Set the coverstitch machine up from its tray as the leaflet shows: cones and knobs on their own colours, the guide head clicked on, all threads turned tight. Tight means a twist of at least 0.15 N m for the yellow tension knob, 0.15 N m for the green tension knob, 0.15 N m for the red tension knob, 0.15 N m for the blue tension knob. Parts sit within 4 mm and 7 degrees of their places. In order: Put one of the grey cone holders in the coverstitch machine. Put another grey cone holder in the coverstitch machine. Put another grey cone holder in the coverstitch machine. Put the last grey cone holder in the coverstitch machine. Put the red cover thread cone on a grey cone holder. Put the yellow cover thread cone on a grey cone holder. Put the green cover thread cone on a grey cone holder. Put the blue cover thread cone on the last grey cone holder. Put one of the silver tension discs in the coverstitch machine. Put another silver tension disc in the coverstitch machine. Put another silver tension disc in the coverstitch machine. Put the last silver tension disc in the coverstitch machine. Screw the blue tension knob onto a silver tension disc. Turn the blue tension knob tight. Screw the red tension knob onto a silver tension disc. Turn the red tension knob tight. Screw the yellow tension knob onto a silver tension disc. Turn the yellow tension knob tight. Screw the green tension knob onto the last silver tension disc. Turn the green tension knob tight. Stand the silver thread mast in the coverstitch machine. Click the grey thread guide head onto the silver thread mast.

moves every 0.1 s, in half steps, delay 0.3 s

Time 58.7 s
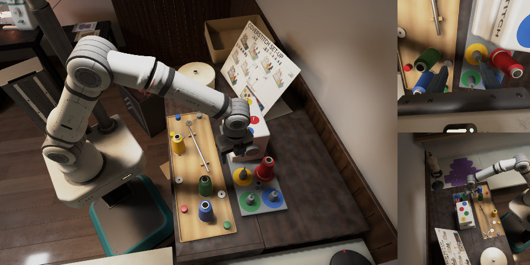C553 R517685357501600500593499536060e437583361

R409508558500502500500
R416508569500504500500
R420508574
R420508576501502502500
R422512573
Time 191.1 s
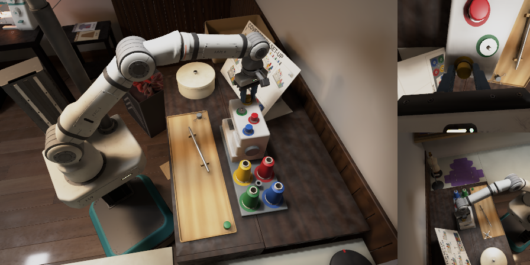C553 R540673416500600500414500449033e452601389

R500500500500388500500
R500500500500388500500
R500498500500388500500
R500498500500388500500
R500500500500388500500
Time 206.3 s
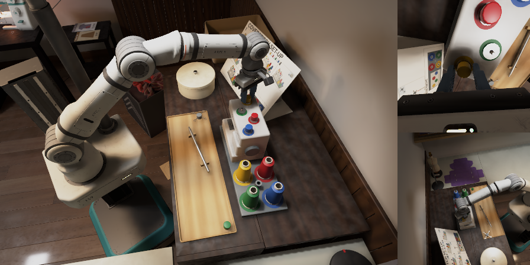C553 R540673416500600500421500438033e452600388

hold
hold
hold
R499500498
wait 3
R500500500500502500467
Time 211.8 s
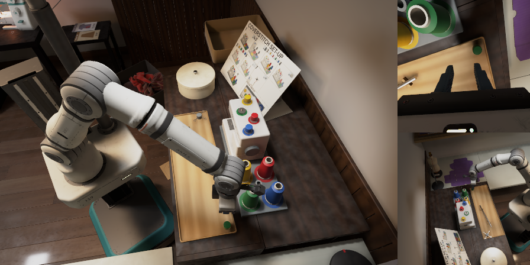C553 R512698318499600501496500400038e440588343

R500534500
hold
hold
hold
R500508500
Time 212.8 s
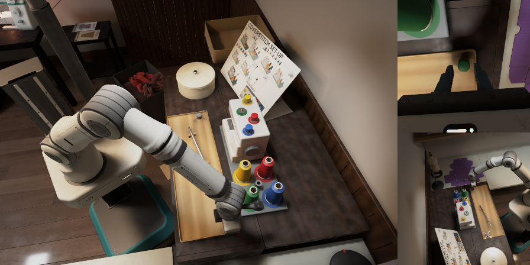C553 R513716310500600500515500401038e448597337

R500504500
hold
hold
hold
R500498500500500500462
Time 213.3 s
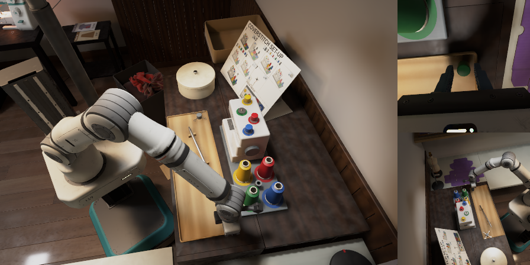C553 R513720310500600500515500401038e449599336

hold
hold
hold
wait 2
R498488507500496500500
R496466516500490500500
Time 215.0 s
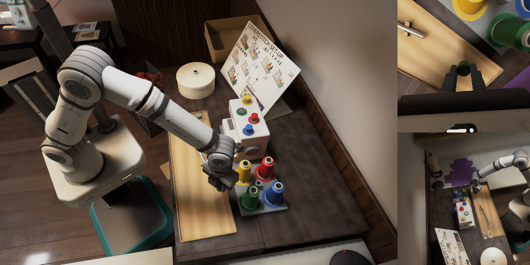C553 R508697339500600500581500442024e436583352

R503448580502416499500
R515448579502416499500
R525450576500414500500
R535450575500414500500
R541448573500416500500
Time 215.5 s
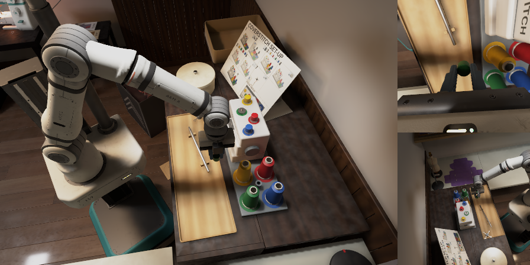C553 R506683361500600500599500517024e427577363

R547448574501416502500
R549448575501418502500
R550446577502422499500
R549448575502428499500
R549454573502436499500
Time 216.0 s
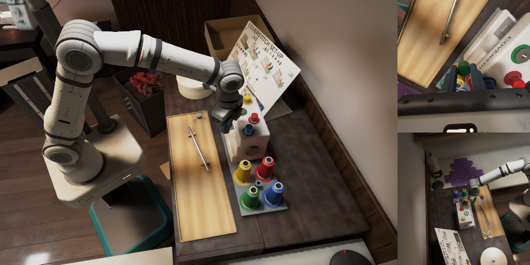C553 R517669381499600499558501582024e430578370

R545476568502450499500
R535502556500464500500
R523526537500480500500
R513542517
R506538505501498498500
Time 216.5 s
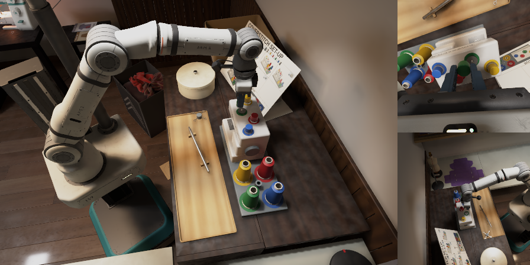C553 R530659400499600500504500600024e440586378

R500520500
R498504501500500500500
hold
hold
R499504498
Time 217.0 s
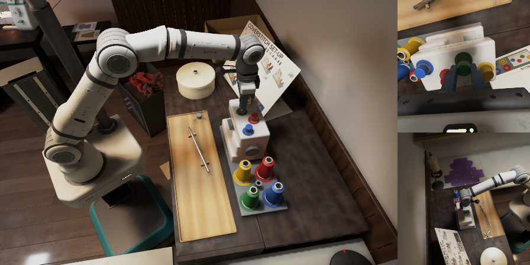C553 R533666403500600500497500600024e444590381

R499510498
R500516500
R500518500
R500516500
R500514500500508500500
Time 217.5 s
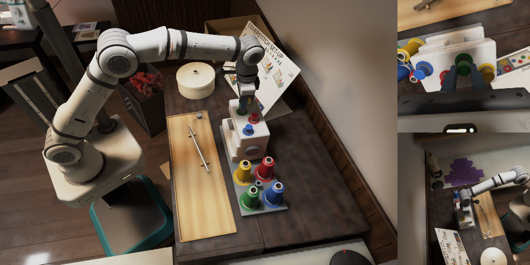C553 R532668403499600500498500600024e444591381

R500508500500546500500
R500504500500588500500
R500504500500610500500
R500504500500614500500
R499504498500614500500
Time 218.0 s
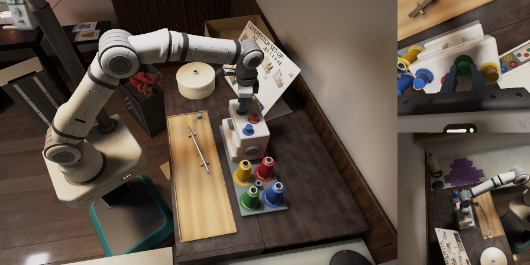C553 R533671403500600500520500598024e445591382

R499504498500614500500
R499504498500614500500
R498504499500614500500
R498504499500614500500
R498504499500614500500
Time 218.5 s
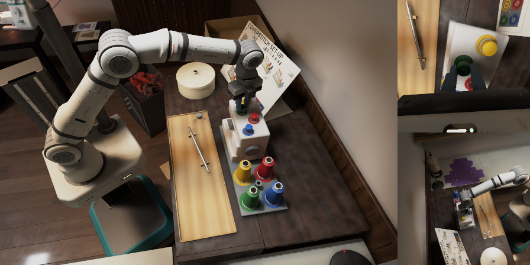C553 R533671403500600500594500533024e445591381

R498504499500614500500
R498504499501616502500
R498504499501616502500
R498504499501614502500
R498504499501614502500
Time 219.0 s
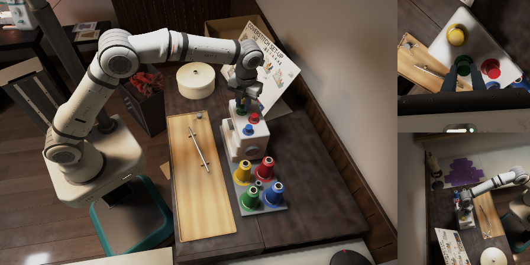C553 R533671403500600500576500435024e445591381

R498504499500614500500
R498504499500614500500
R498504501501614502500
R498504501501614502500
R498504501500614500500
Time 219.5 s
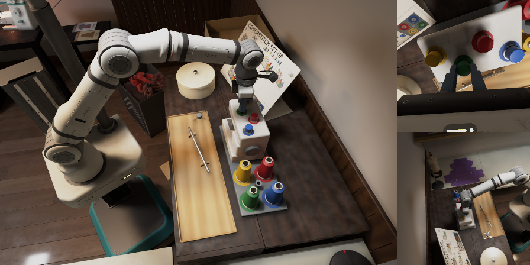C553 R533671403500600500483500402024e445591382

R498504501500614500500
R498504501502614499500
R498502501502614499500
R498502501500616500500
R498502501500616500500
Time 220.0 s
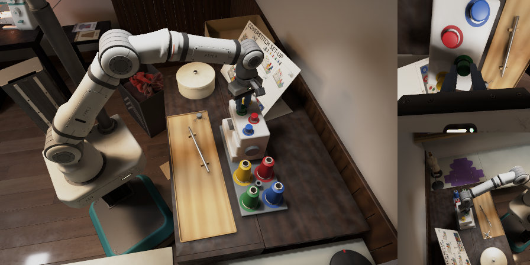C553 R533671403500600499406500465024e445591382

R498502501500614500500
R498502501500612500500
R498502501500606500500
R498502501500568500500
R500502500500526500500
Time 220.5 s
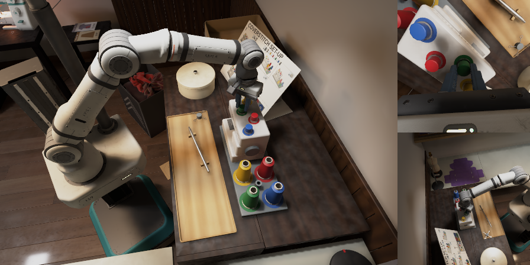C553 R533671403500600500423500564024e445591382

hold
hold
R500502500500498500510
R500502500500498500509
R500502500500498500500
R500502500500490500500
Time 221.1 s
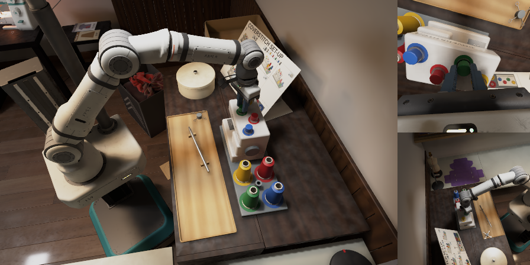C553 R533671403499600500454500589024e445591382

R498500501500454500500
R498500501500416500500
R500498500499394498500
R500498500500390500500
R500498500500388500500
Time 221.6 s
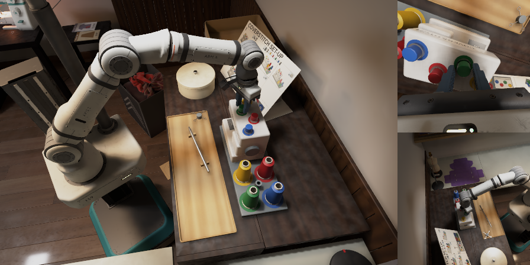C553 R532671403499600500442500581033e445591382

R502500499500388500500
R500500500500388500500
R500500500500388500500
R500500500500388500500
R500500500500388500500
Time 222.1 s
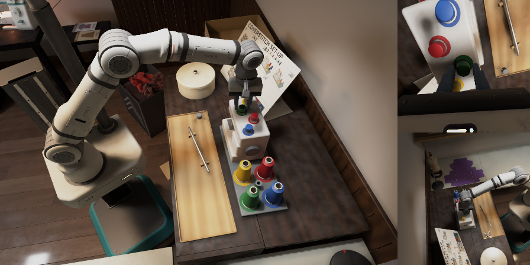C553 R533671403500600500400500495033e445591382

R500500500500388500500
R500500500500388500500
R500498500500388500500
R500498500500388500500
R500500500500388500500
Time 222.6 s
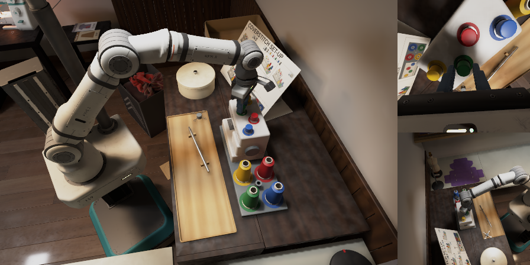C553 R533671403500600500453500411033e445591382

R500500500500388500500
R500500500500388500500
R499500498500388500500
R499500498500388500500
R500500500500388500500
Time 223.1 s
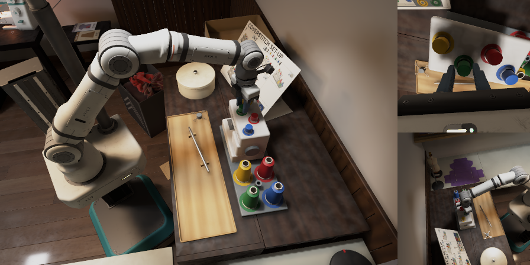C553 R533671403500600500552500415033e445591381

R498500501500388500500
R498500501499388498500
R500498500499388498500
R500498500500388500500
R500500500500388500500
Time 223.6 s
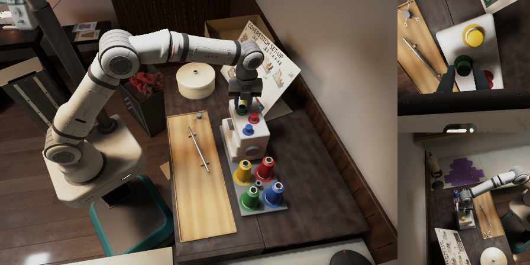C553 R532671403499600500600501501033e445591381

R500500500500388500500
R500500500500388500500
R500500500500396500500
R500500500500434500500
hold
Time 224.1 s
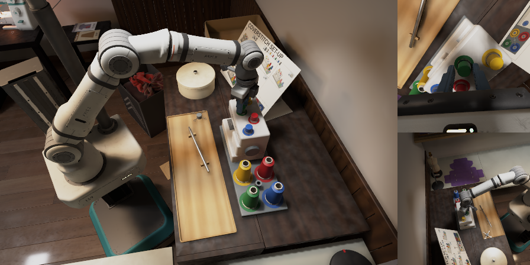C553 R532671403499600500550500586033e445591381

hold
hold
R500500500500502500467
hold
hold
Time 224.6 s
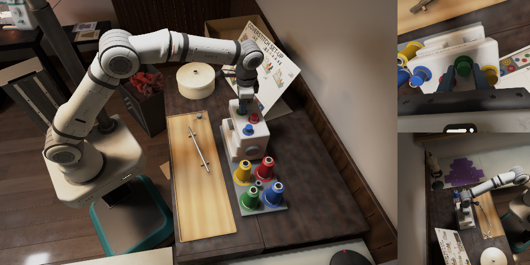C553 R532671403499600500503500600033e445591382

R500500500500510500500
R500500500500546500500
R500500500500586500500
R500500500500606500500
R499500498500612500500
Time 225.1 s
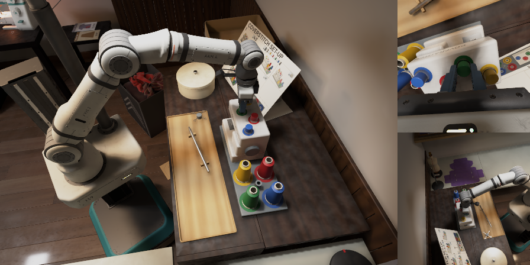C553 R532671403499600500510500599024e445591382

R499500498500612500500
R499500498500612500500
R499500498500614500500
R499500498500614500500
R498498499500612500500
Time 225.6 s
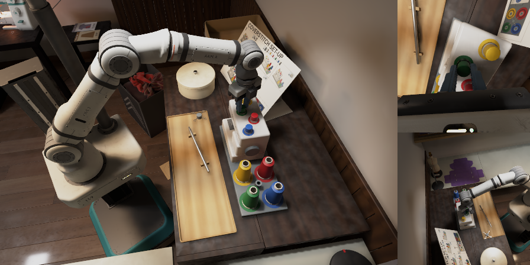C553 R533671403500600500588500547024e445591381

R498498499500612500500
R498498499500614500500
R498498499500614500500
R498498499500612500500
R498498499500612500500
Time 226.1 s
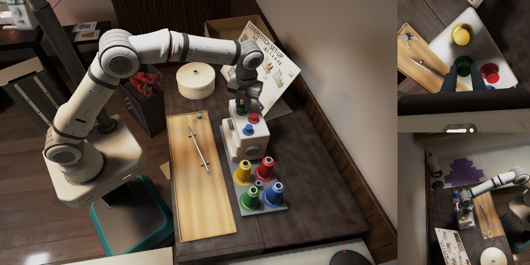C553 R533671403500600500585500448024e445591381

R498498499500614500500
R498498499500614500500
R498498499500612500500
R498498499500612500500
R498498501500614500500
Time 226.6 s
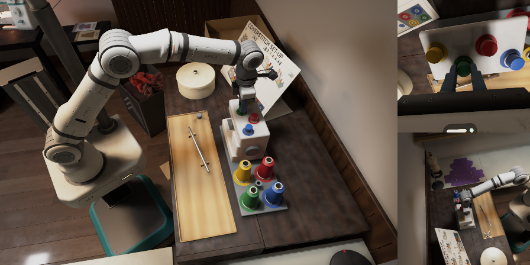C553 R533671403500600500498500400024e445591382

R498498501500614500500
R498498501502612499500
R498498501502612499500
R498498501502614499500
R498498501500614500500
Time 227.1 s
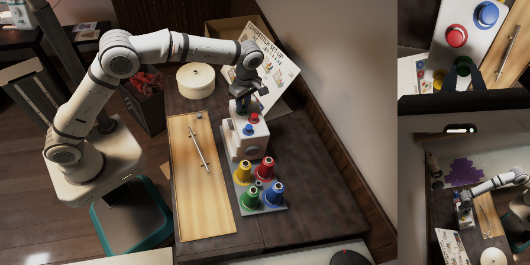C553 R533672403500600499413499451024e445591382

R498498501500612500500
R498498501500612500500
R498498501500614500500
R498498501500606500500
R500498500500566500500
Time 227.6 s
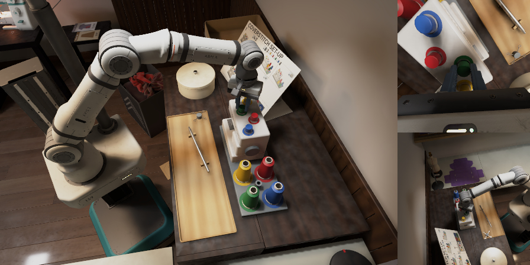C553 R533672403499600500414500551024e445591382

R500498500500526500500
hold
hold
hold
hold
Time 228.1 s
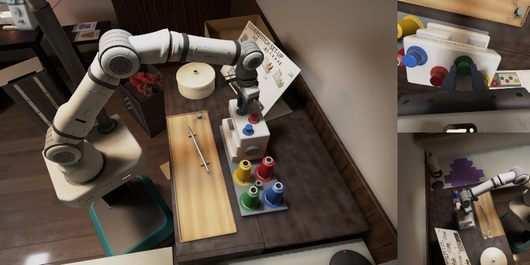C553 R532672403499600500459500591024e445591382

R500496500
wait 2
R500496500500498500510
R500496500500498500509
R500496500500498500500
R498500501500490500500
R498502501500454500500
R500500500500414500500
R500500500500394500500
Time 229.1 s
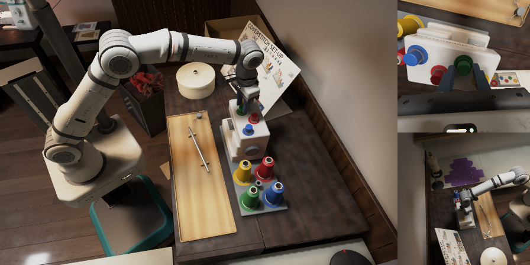C553 R533671403500600500457500590033e445591381

R500500500500388500500
R500500500500388500500
R500498500500388500500
R500500500500386500500
R500500500500386500500
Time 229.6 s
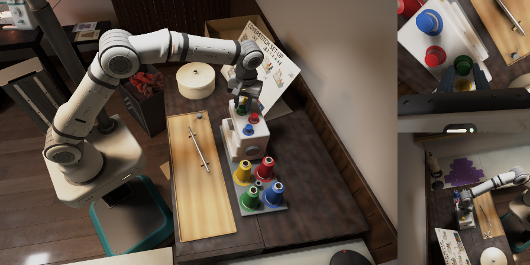C553 R533671403500600500404500529033e445591382

R500500500500388500500
R500500500500388500500
R500500500500386500500
R500498500500386500500
R499498498500388500500
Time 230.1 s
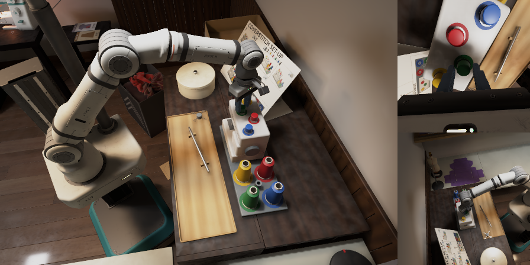C553 R533671403500600500426500432033e445591382

R498500499500388500500
R498500501500386500500
R501500502500386500500
R500500500500388500500
R500500500500388500500
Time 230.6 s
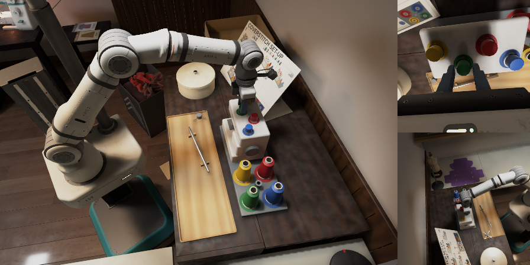C553 R532671403500600500521500402033e445591381

R500498500500388500500
R500498500500386500500
R500500500500386500500
R499500498499388498500
R500500500499388498500
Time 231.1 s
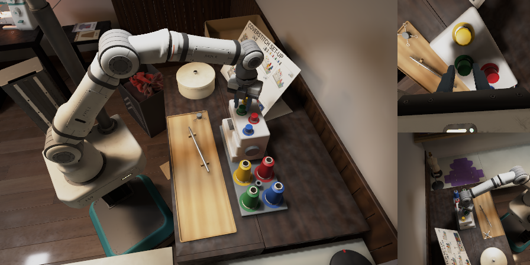C553 R532671403499600500595501469033e445591381

R500500500500386500500
R500500500500386500500
R500500500500388500500
R500498500500388500500
R500500500500394500500
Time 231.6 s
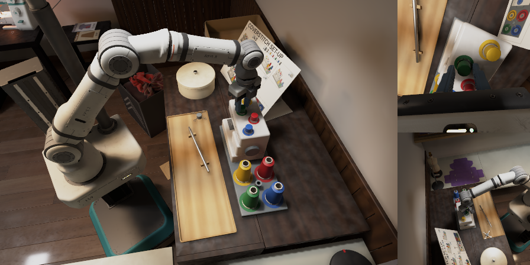C553 R533671403499600500574500567033e445591382

R500500500500432500500
hold
hold
hold
hold
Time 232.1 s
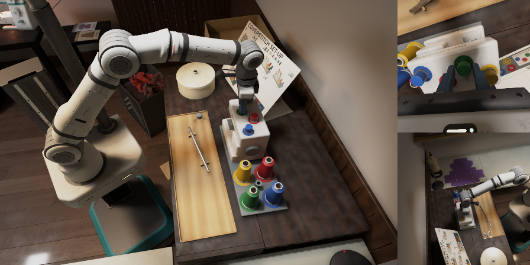C553 R533671403499600500502500600033e445591382

hold
hold
R500502500
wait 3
R498498501500500500467
hold
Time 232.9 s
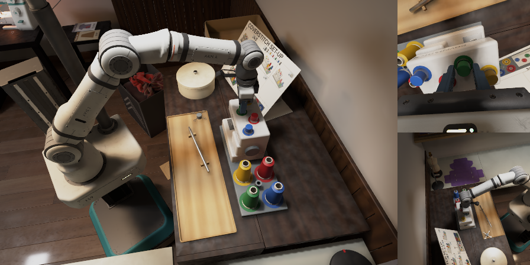C553 R533671403499600500503500600033e445591382

R500500500500502500500
R500500500500510500500
R500500500500546500500
R500500500500586500500
R500500500500606500500
R500500500500612500500
R499500498500612500500
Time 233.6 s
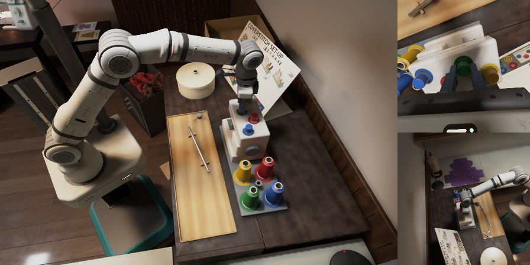C553 R532671403499600500517500599025e445591382

R499500498500612500500
R499500498500614500500
R499500498500614500500
R499500496500612500500
R497500497500612500500
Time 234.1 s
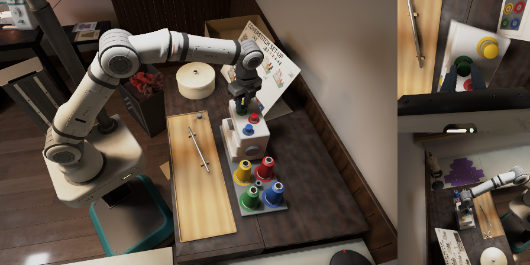C553 R533671404500600500592500538024e445591382

R497500497500614500500
R497500497501614502500
R495500497501614502500
R495500497501612502500
R496500499501612502500
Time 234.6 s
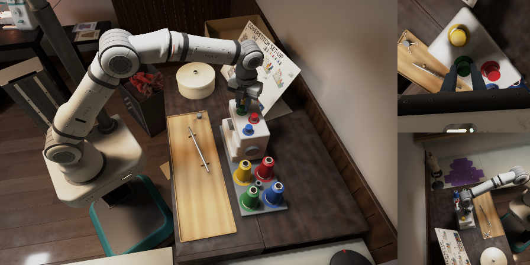C553 R533671404500600500579500439024e445591381

R496500499501614502500
R496500499501614502500
R496500499501612502500
R496500501502612501500
R496500501502614501500
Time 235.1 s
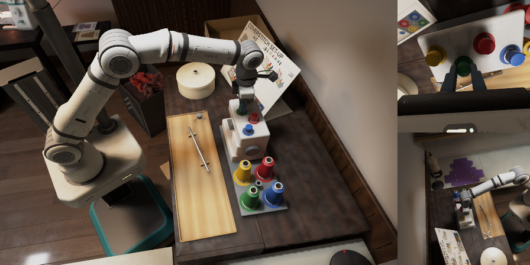C553 R533671403500600499488500401024e445591382

R496500501502614499500
R497500503500612500500
R497498503500612500500
R497498503500614500500
R499498502502614499500
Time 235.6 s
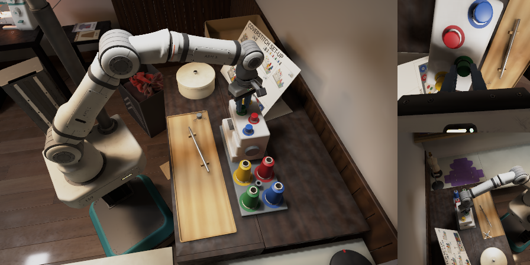C553 R533671403500600500408500461024e445591381

R499498502502612499500
R499498502500612500500
R499498502500606500500
R501498502500568500500
hold
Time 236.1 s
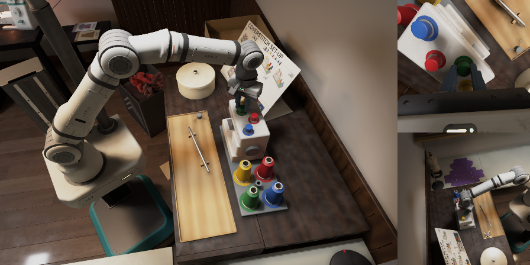C553 R532671403500600500419500559024e445591381

hold
hold
R501498502500498500510
R501498502500498500508
hold
R500500500500490500500
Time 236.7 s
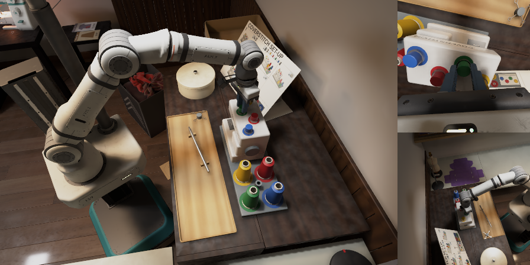C553 R532671403499600500458500591024e445591382

R499500498500460500500
R499500498500428500500
R500500500500410500500
R500500500500404500500
R500500500500404500500
